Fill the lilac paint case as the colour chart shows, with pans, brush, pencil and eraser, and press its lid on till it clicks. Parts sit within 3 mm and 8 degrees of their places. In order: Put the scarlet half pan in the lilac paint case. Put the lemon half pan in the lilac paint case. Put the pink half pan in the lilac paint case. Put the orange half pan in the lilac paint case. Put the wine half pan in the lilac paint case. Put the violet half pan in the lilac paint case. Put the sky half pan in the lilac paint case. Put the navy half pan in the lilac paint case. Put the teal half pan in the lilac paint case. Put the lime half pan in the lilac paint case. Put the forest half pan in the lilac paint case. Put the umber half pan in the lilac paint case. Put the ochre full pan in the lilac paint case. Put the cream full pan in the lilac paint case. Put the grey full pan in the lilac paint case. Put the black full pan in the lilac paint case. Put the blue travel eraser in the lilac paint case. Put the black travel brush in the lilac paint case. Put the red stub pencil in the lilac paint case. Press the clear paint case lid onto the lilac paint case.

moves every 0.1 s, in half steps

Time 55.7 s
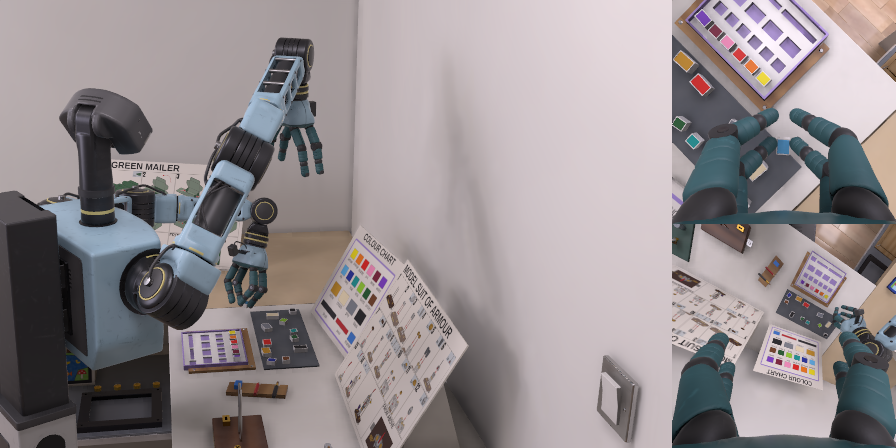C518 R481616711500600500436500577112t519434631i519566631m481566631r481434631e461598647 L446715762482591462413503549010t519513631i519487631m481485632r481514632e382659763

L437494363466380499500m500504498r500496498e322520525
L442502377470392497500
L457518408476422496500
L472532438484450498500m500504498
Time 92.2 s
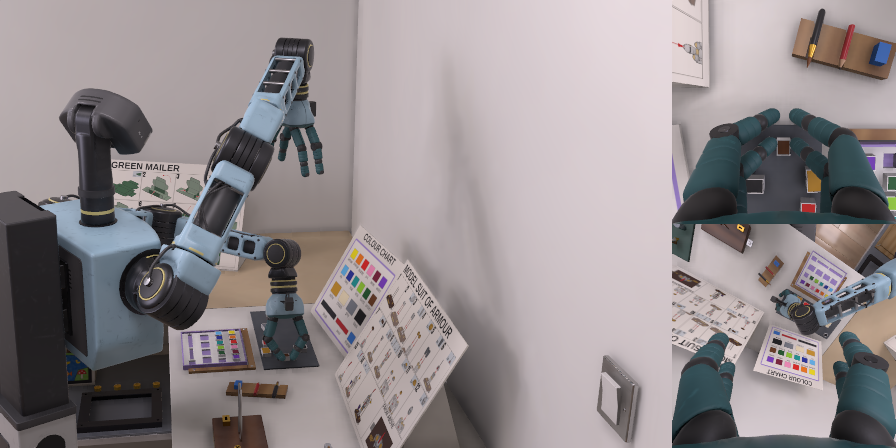C518 R481616711500600500436500577112t519434631i519566631m481566631r481434631e461598647 L478723708507593465402501481008t519513631i519488631m481485631r481515631e402666751

L440436500489500495500m500503500
L393450498481502490500r500498500
L351470500472502485500
L331490500470502483500m500503499r500497500
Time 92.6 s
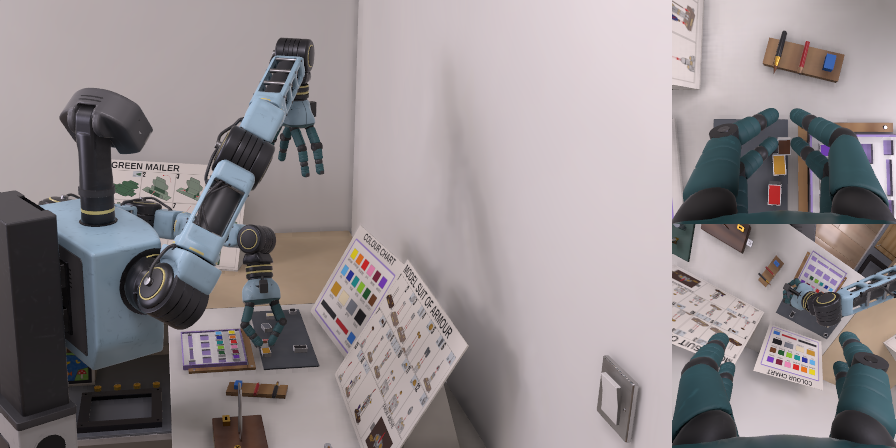C518 R481616711500600500436500577112t519434631i519566631m481566631r481434631e461598647 L463715708513589456402505481010t519514631i519487631m481486632r481515632e389665759

L333504498470502485500r500497499
L371522496477502490500r500496499e356512524
L415536496483502494500m500503499e406508509
L457534496
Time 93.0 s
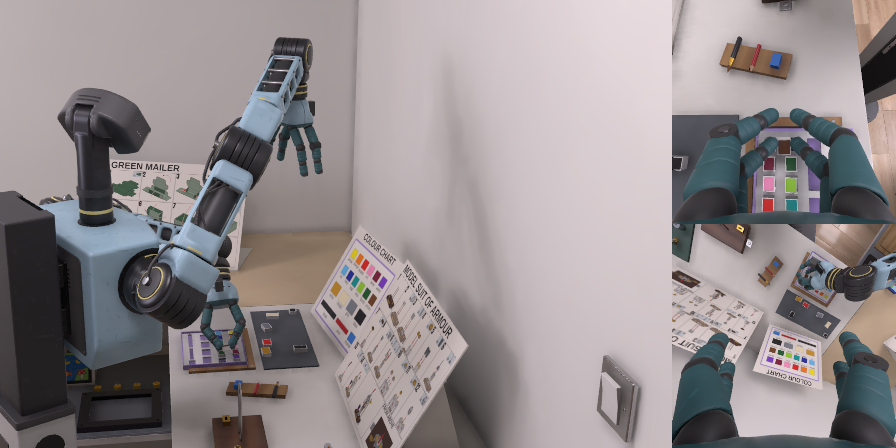C518 R480615711500600500436500577112t519434631i519566631m481566631r481434631e461598647 L445717708519583447402509481010t519514631i519487631m481486632r481515632e364667765

Lr500496498
hold
Lr500495498
Lm500504498
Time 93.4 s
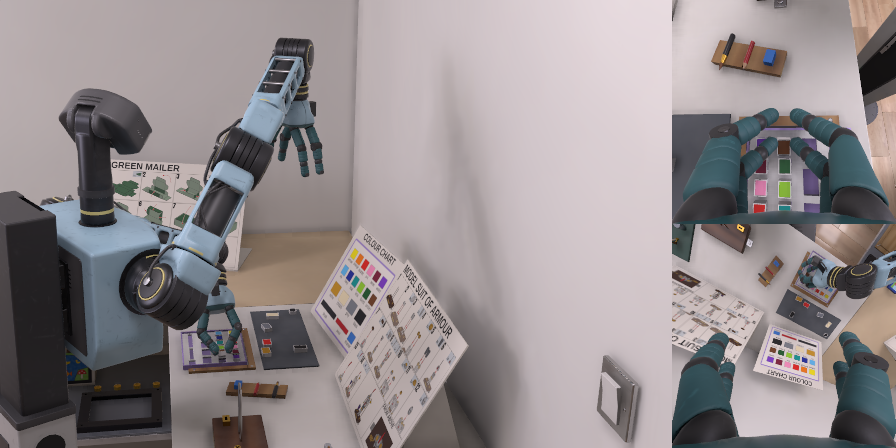C518 R481616711500600500436500577112t519434631i519566631m481566631r481434631e461599648 L443720708519581445402509481010t519514631i519487631m481486632r481515631e361668765

hold
Lr500495498
hold
hold
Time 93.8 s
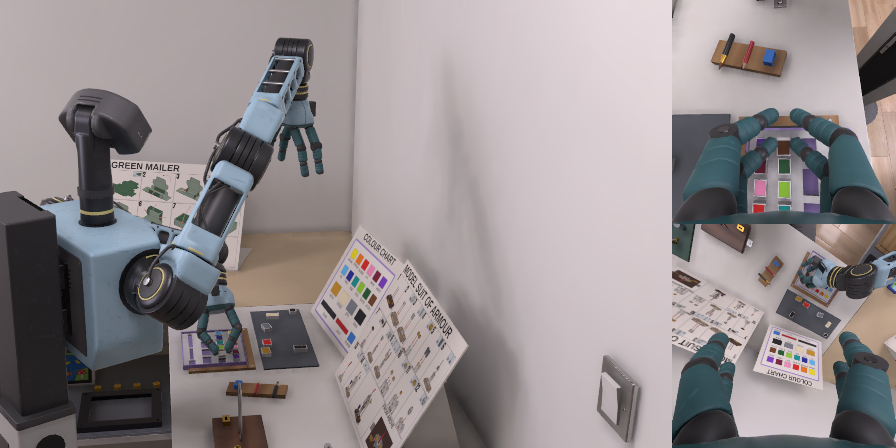C518 R481616711500600500436500577112t519434631i519566631m481566631r481434631e461598648 L443720708518581445402509481010t519514631i519487631m481485631r481514631e361668765

Lr500495498
Lm500505498
L500498496
hold
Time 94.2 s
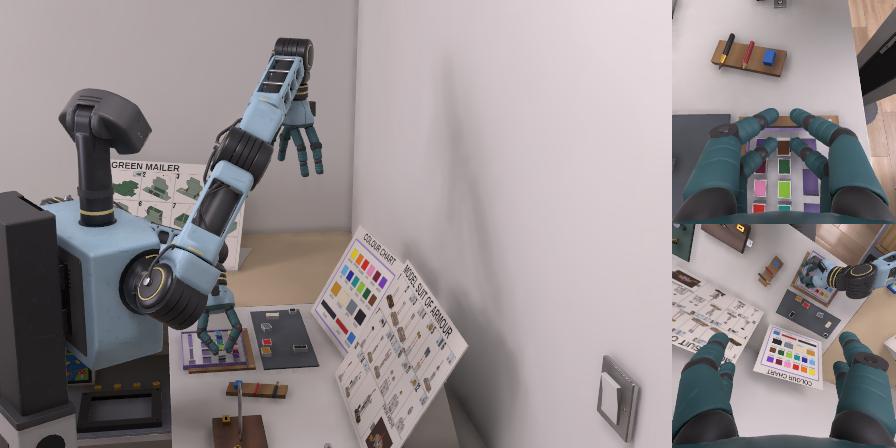C518 R481616711500600500436500577112t519434631i519566631m481566631r481434631e461598648 L443719708518581445402509481010t519514631i519487631m481485631r481514631e361668765

Lm500506498
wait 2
L502508498
L502516498r500494499
L502520496
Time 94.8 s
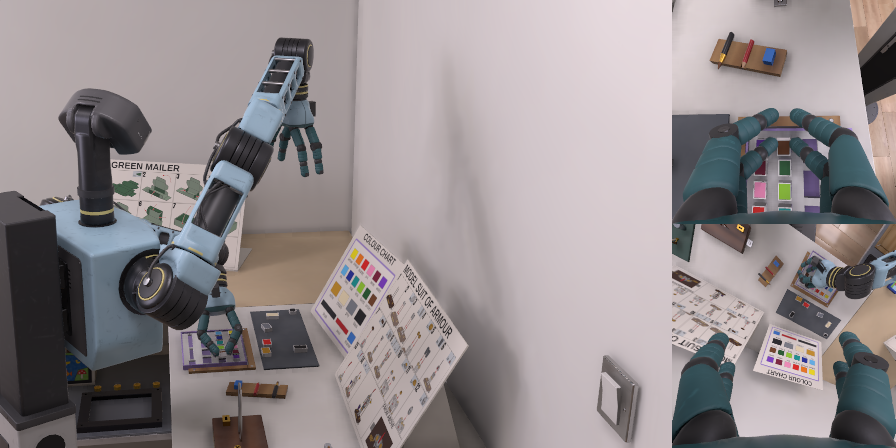C518 R481616711500600500436500577112t519434631i519566631m481566631r481434631e461598648 L443721707518581445402509481010t519514631i519487631m481486631r481514631e362668765

L500518496m500507499r500494498
L498512498r500494498
L494506499
L494502501m500507498
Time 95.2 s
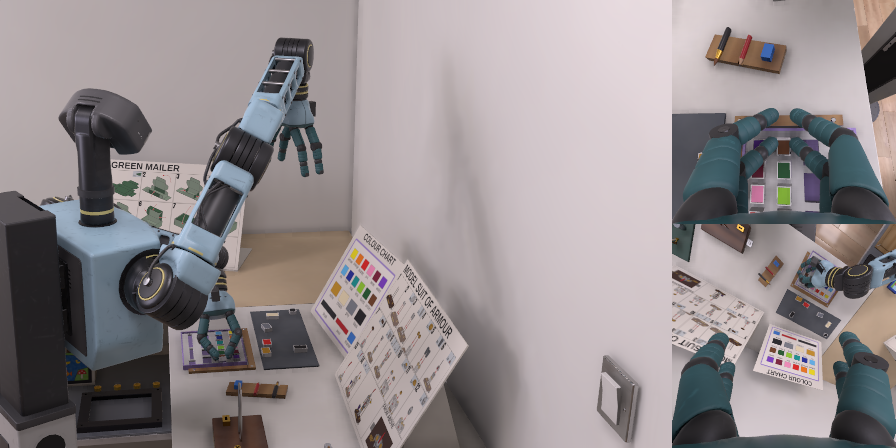C518 R481616711500600500436500577112t519434631i519566631m481566631r481434631e461598648 L443723707519581445402509481010t519514631i519487631m481486632r481514631e362669764

L496500500
L498500500500500502500m500507497
Lt500506500i500494500m500502497r500500498
Li500493500m500500497r500502498
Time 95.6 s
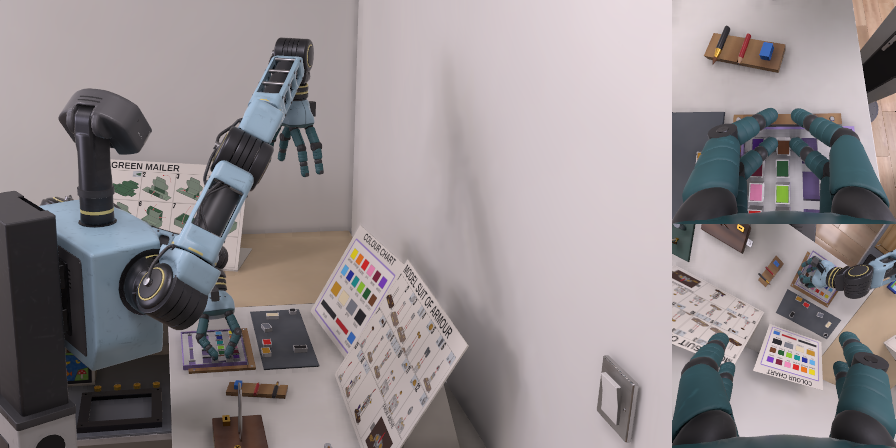C518 R481616711500600500436500577112t519434631i519566631m481566631r481434631e461598648 L442723708518582445402509481013t519515631i519486631m481485631r481514631e361669764

Lt500505500m500499498r500502498
Lm500498499r500502499
L500496498m500498500r500503500
L502476500502500500500m500497501r500503501
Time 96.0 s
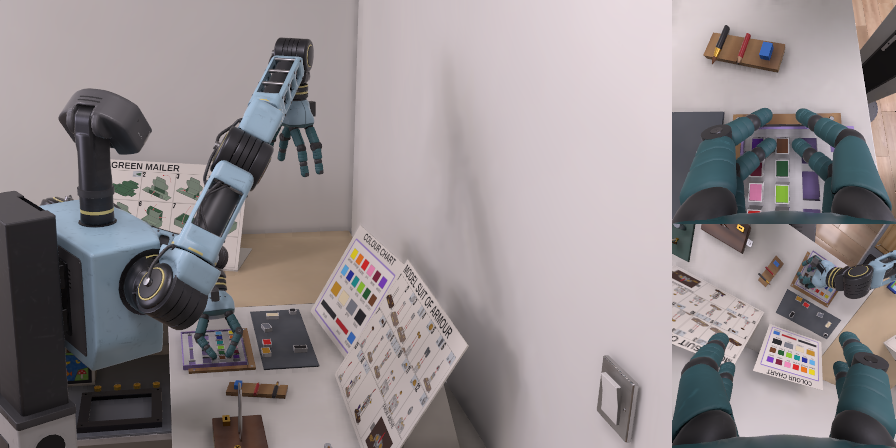C518 R481616711500600500436500577112t519434631i519566631m481566631r481434631e461598648 L442723708518582445402508481023t519520631i519480631m481483630r481517630e361669764

L510456501504498502500t500502500i500498500m500495501r500505501
L543448512511496505500
L581454524519492512500
L620474537530488519500
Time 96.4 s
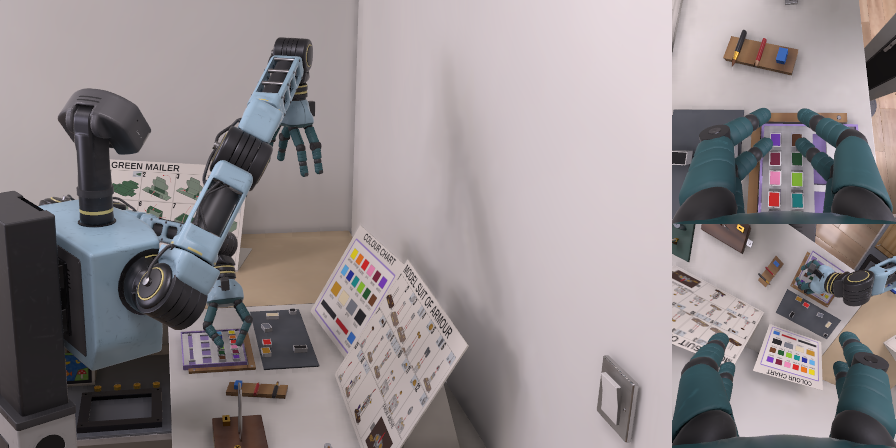C518 R480616711500600500436500577112t519434631i519566631m481566631r481434631e461598648 L449716710516585450402506479027t519522631i519478631m481479631r481521631e367667765

L638494541534486523500
L618518533530488519500
L580534523523492512500e591492467
L541532510
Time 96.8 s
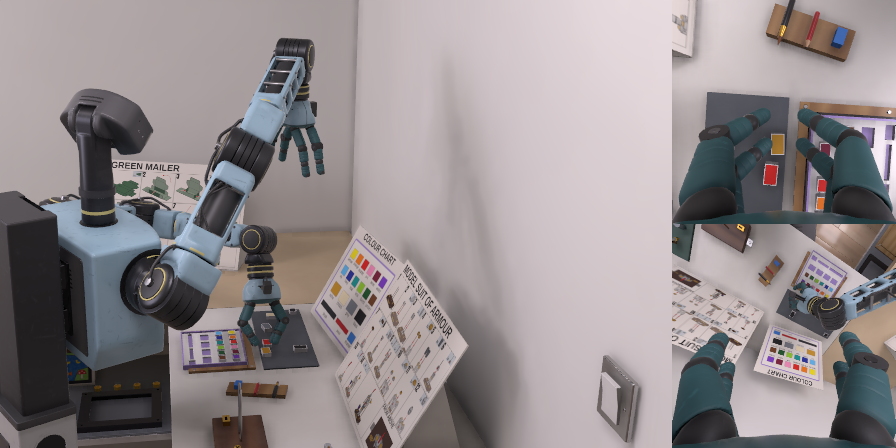C518 R481616711500600500436500577112t519434631i519566631m481566631r481434631e461598648 L466719716509593463403499474027t519522631i519478631m481479631r481522631e387665760

L516522504
hold
hold
hold
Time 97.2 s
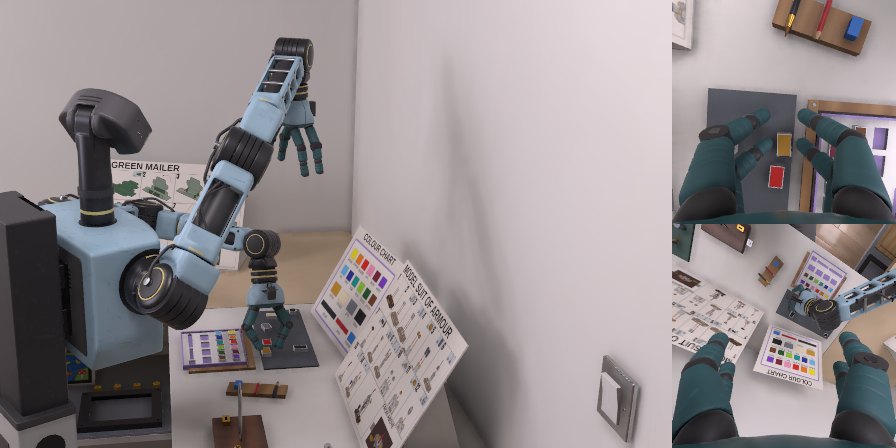C518 R481616711500600500436500577112t519434631i519566631m481566631r481434631e461598647 L468721717509593465404500474027t519522631i519478631m481479631r481522631e390665759

hold
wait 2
L498510498500502500500
L498522498
L498526498
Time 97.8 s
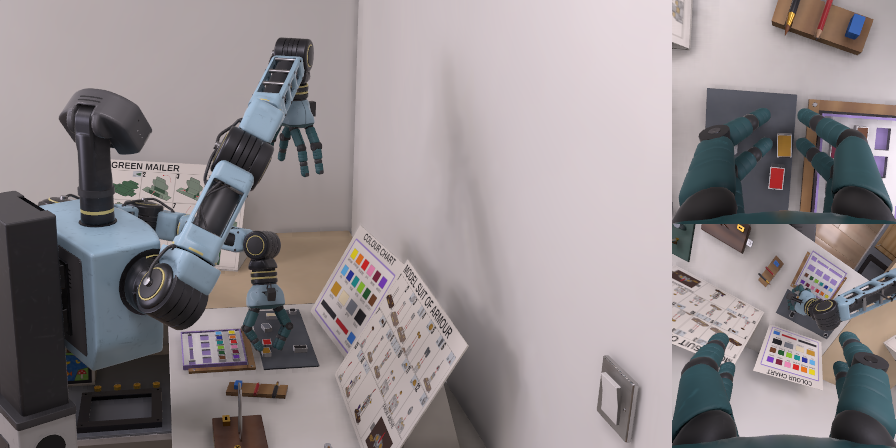C518 R481616711500600500436500577112t519434631i519566631m481566631r481434631e461598647 L468722717509593465403500474027t519522631i519478631m481479631r481522631e390665759

L498524498t500495500i500506500m500504501r500496501
hold
L500508498t500495500i500506500m500504500r500496500
L500502498t500499499i500502499
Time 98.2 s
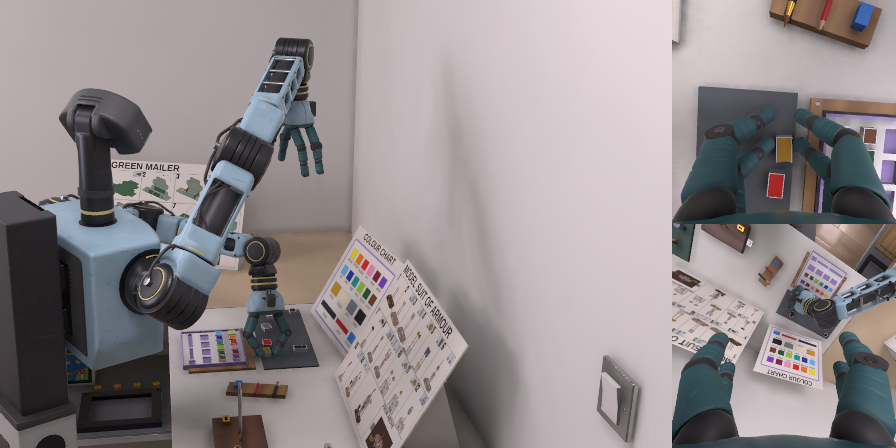C518 R481616711500600500436500577112t519434631i519566631m481566631r481434631e461598647 L467725717509593465403500475017t519517631i519483631m481482631r481518631e390667758

Lt500496499i500507498m500508498r500493498
Lt500493498i500512496m500512496r500488496
Lt500491497i500514494m500516494r500486494
Li500510495r500488495
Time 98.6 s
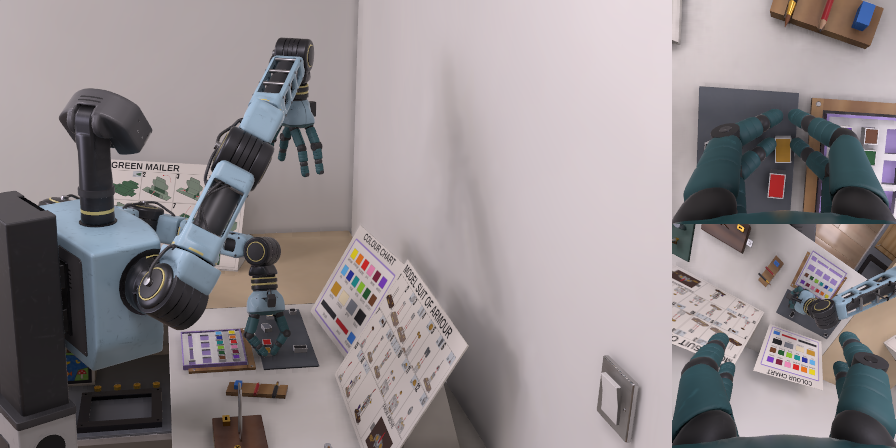C518 R481616711500600500436500577112t519434631i519566631m481566631r481434631e461598647 L468725717509593466403500475000t519510629i519494628m481484631r481514630e390667758

L498498498t500505502i500491503m500501500r500501501
L498484498
L496466498m500502501
L482444506498502498500r500499501
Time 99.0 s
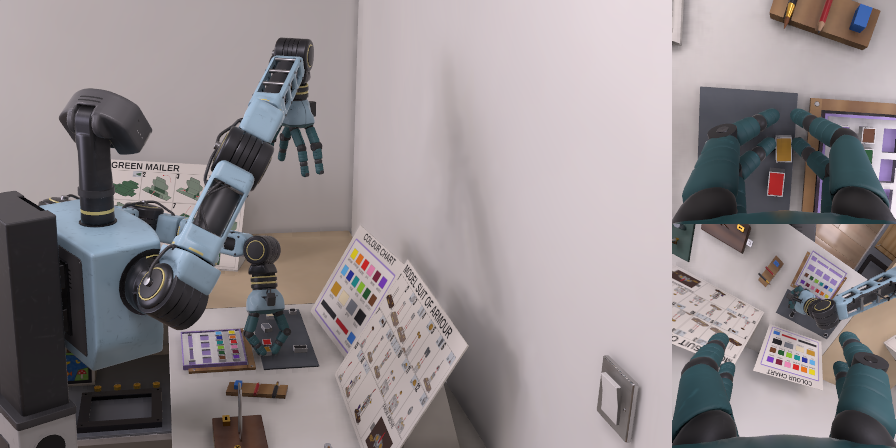C518 R481616711500600500436500577112t519434631i519566631m481566631r481434631e461598647 L467723717509593465403500475012t519514631i519487630m481483631r481517631e390666758

L461434516496502496500m500503500
L423446535493504493500r500498500
L388466553489506491500m500503499e369484543
L360484566487508489500r500497499
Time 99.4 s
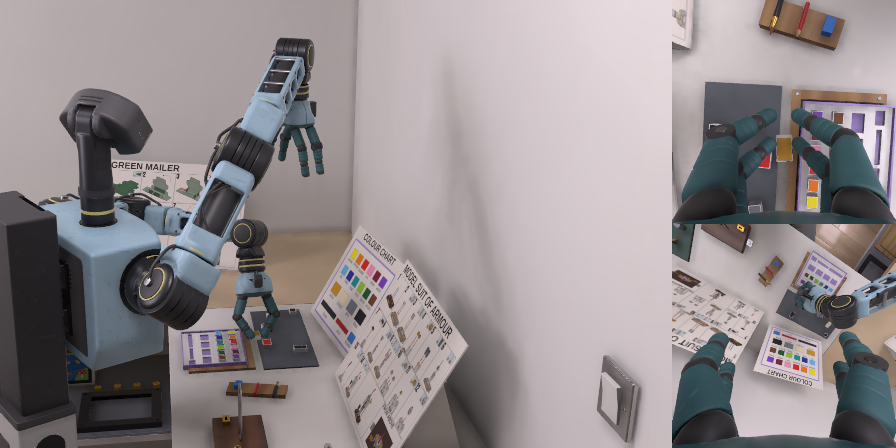C518 R481616711500600500436500577112t519434631i519566631m481566631r481434631e461598647 L459715721512592463403503476014t519515631i519485631m481484632r481517632e379663763

L346494571485508487500
L350504568485508489500r500496498
L365514561485508491500
L402526543489506495500m500503498
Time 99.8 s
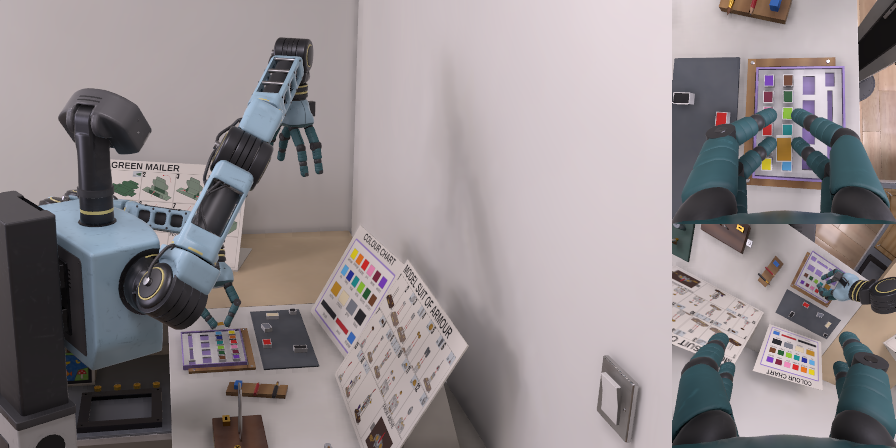C518 R480616711500600500436500577112t519434631i519566631m481566631r481434631e461598647 L437715731517588455402508479014t519515631i519485631m481484632r481516632e352661766

L438536526494504497500
L471530513m500504498r500496499
hold
L496508500
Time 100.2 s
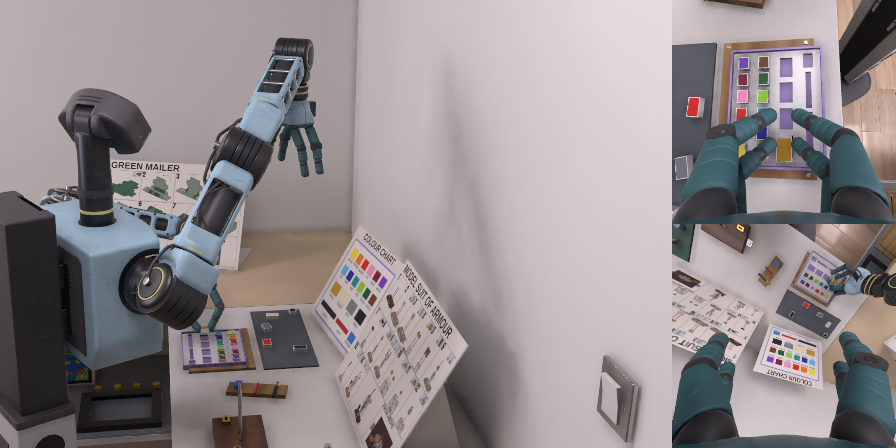C518 R481616711500600500436500577112t519434631i519566631m481566631r481434631e461598647 L429719735517586452402509481014t519515631i519485631m481484631r481516631e344661764

Lm500504499
Lr500495498
hold
Lm500505499
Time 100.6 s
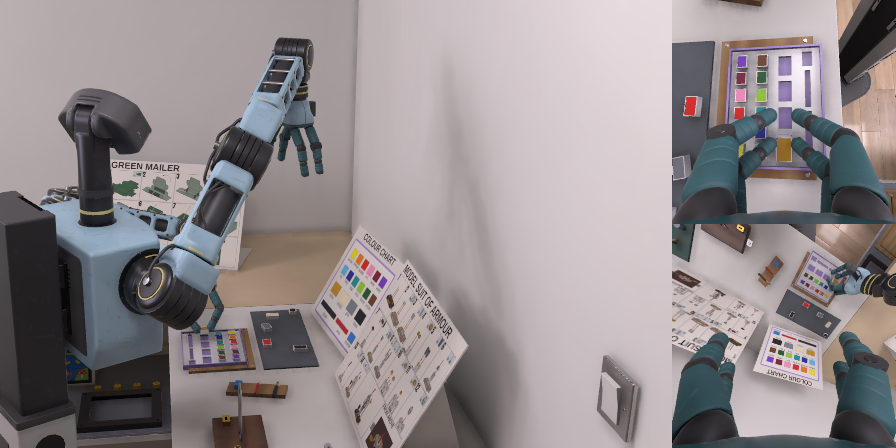C518 R481616711500600500436500577112t519434631i519566631m481566631r481434631e461598647 L429720735517586452402509481014t519515631i519485631m481484631r481516631e344661764

hold
hold
hold
L500506498500502500500r500495498
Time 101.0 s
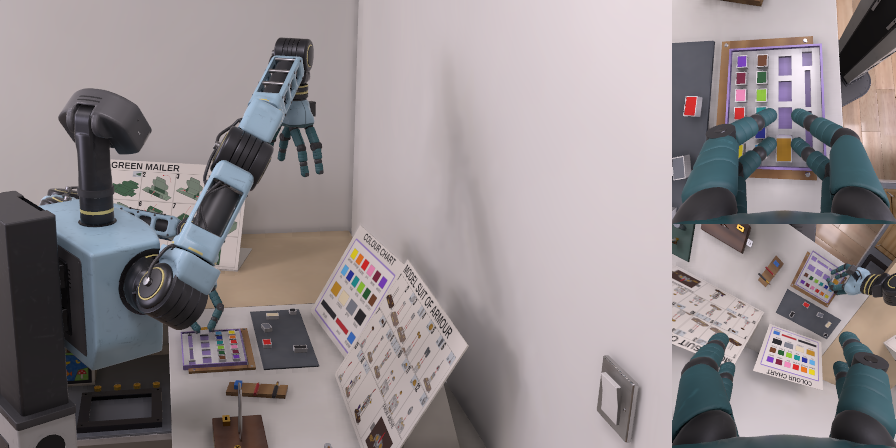C518 R481616711500600500436500577112t519434631i519566631m481566631r481434631e461598647 L429720735517586453402509481014t519515631i519485631m481484631r481516631e344661764

L500514498m500506498r500495499
L500518498
L500516498r500494499
L496510498
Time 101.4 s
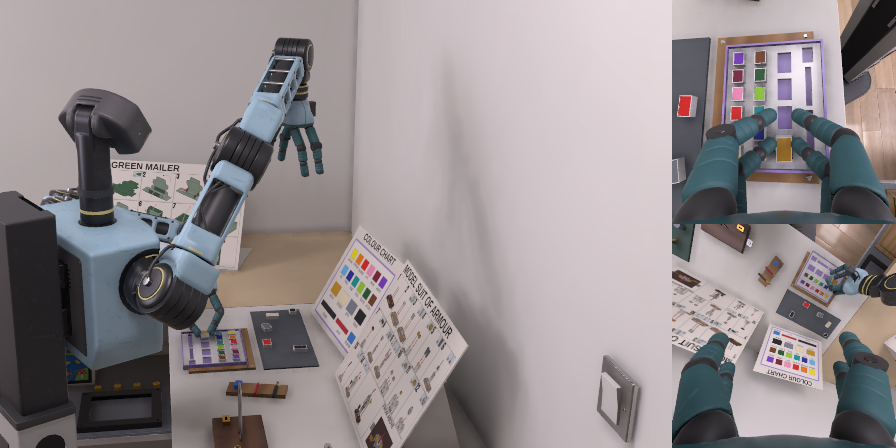C518 R481616711500600500436500577112t519434631i519566631m481566631r481434631e461598647 L429722735517586452402509482014t519515631i519485631m481484631r481516631e344662764

L494506499m500506498
Lr500494498
L496500500
hold
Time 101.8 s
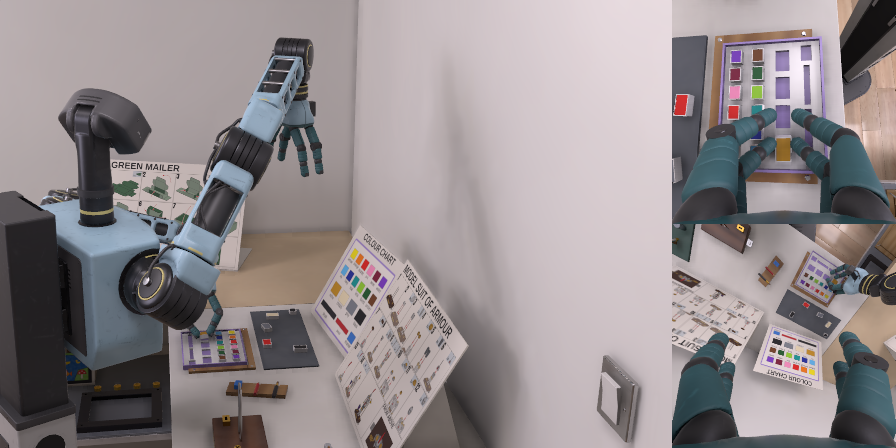C518 R481616711500600500436500577112t519434631i519566631m481566631r481434631e461598647 L428723735517586452402509482014t519515631i519485631m481484631r481515631e344662764

Lt500506500i500494500m500501498r500501498
Lt500507500m500499498r500502498
Lm500498498r500503498
Lt500502500i500497500m500498499r500503499
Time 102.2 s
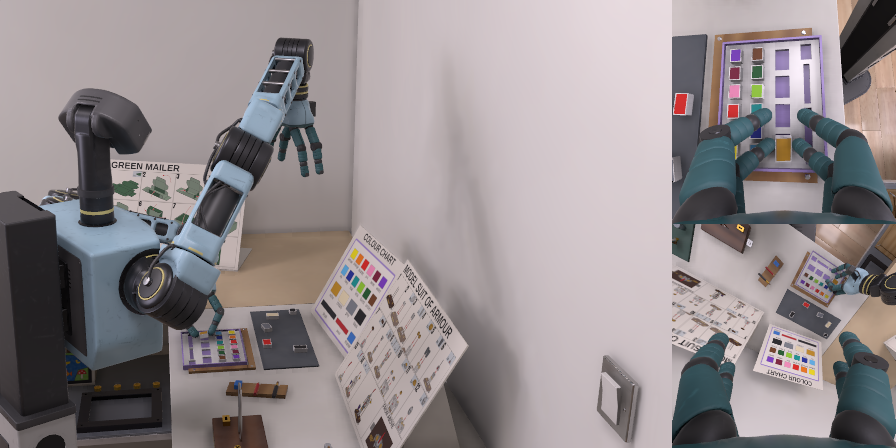C518 R481616711500600500436500577112t519434631i519566631m481566631r481434631e461598647 L428723735517586452402509482025t519521631i519480631m481482630r481517630e344662764

L500496498m500497500r500504501
L502478498m500497501
L504460502500496500500
L521448514502480502500m500498501
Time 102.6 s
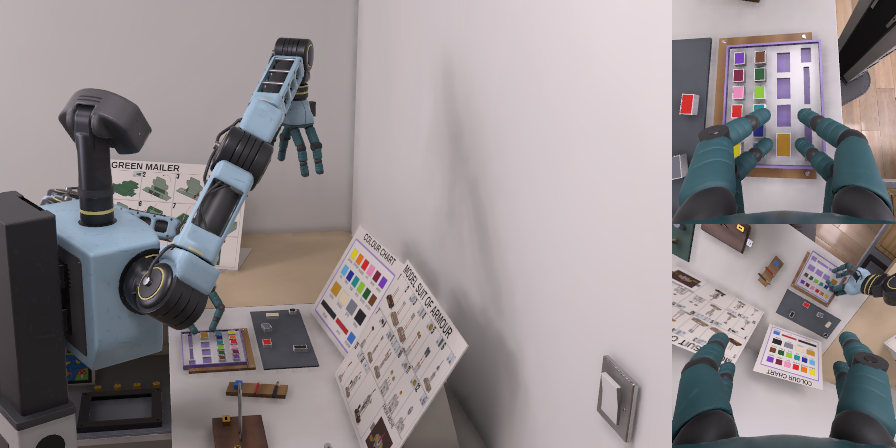C518 R481616711500600500436500577112t519434631i519566631m481566631r481434631e461598647 L428720736517586452402509481027t519522631i519478631m481480630r481521631e344661764

L543450530504458504500
L573464553505428508500e525490508
L600480575507402509500e543494510
L617492593507382511500e561500510
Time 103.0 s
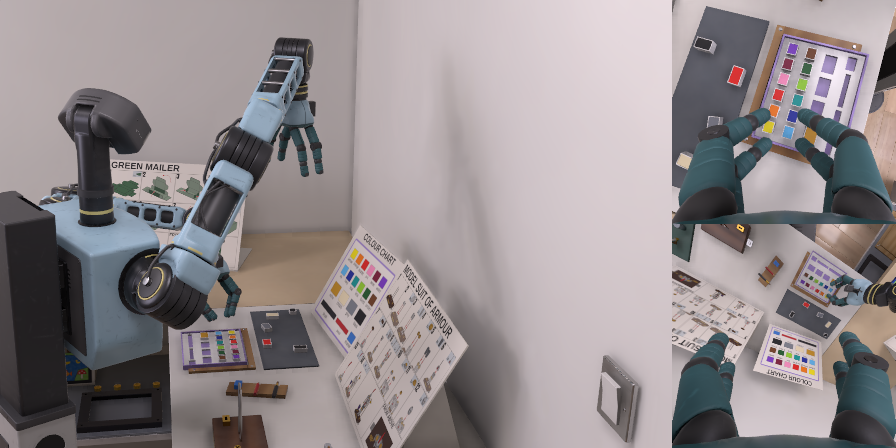C518 R480616711500600500436500577112t519434631i519566631m481566631r481434631e461598647 L440715744529589463415505447027t519522631i519478631m481479631r481521631e347660765

L628496602505372514500e581502510
L631498608503366514500e597502507
L629498608501368514500
L618502601501376512500
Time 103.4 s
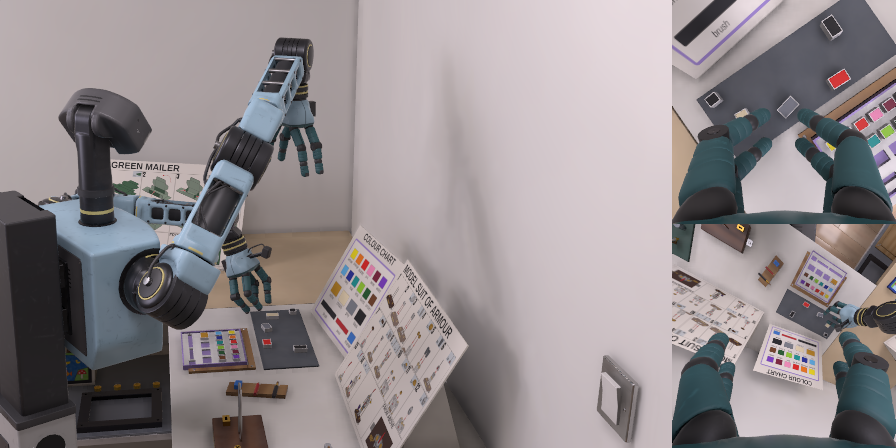C518 R481616711500600500436500577112t519434631i519566631m481566631r481434631e461598647 L460715762537592487467500405027t519521631i519478631m481479631r481521631e360660767

L601508589501392510500
L570524564501422506500
L542536538502450502500
L520532518
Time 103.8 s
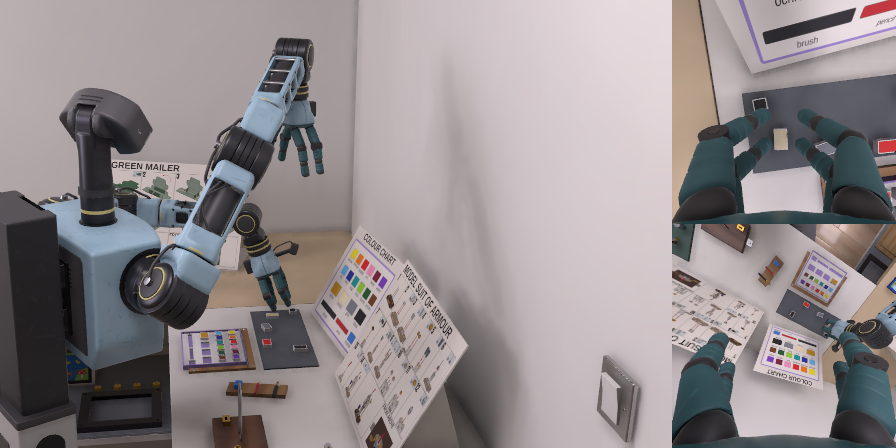C518 R481616711500600500436500577112t519434631i519566631m481566631r481434631e461598647 L471719772536593502508499400027t519521631i519478631m481479631r481521631e374661765

hold
L502508502502496500500
hold
hold
hold
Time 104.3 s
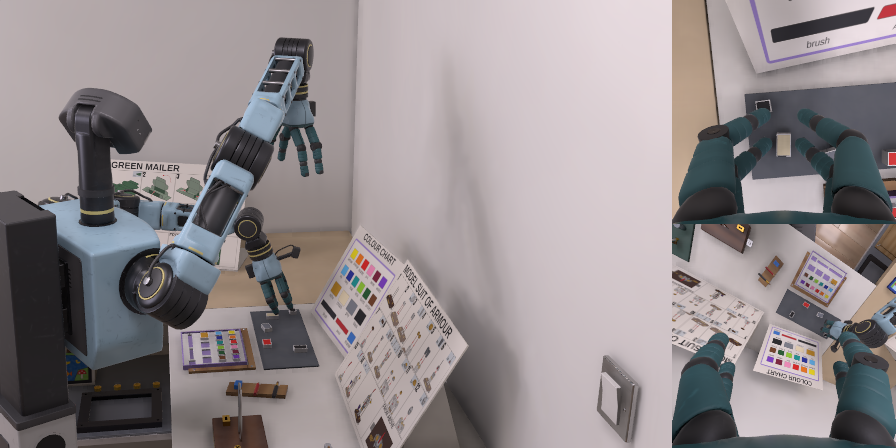C518 R481616711500600500436500577112t519434631i519566631m481566631r481434631e461598647 L471721773536593504511500401027t519522631i519478631m481479631r481521631e375662764

hold
L500512498
L500522498502500500500
L500528498
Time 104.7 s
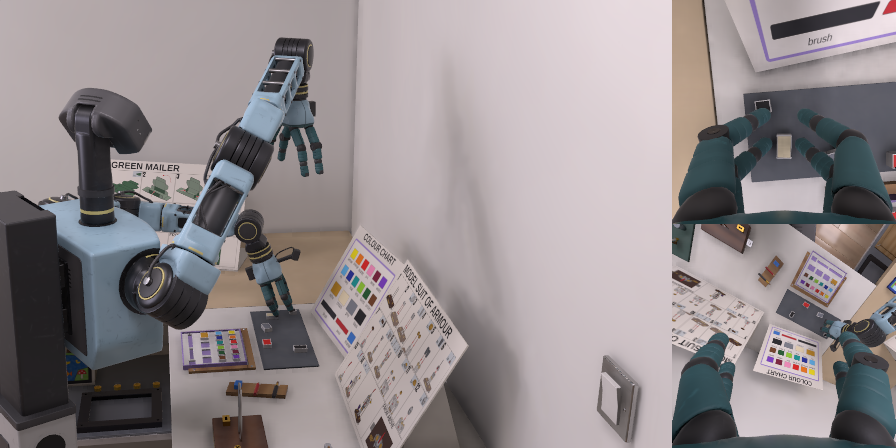C518 R481616711500600500436500577112t519434631i519566631m481566631r481434631e461598647 L471723773536593504511500401027t519522631i519478631m481479631r481521631e376663764

L500524498t500495500i500505500m500504500r500496500
hold
Lt500495500i500505500m500504500r500496500
L498502496t500499500i500501500m500501500r500500501
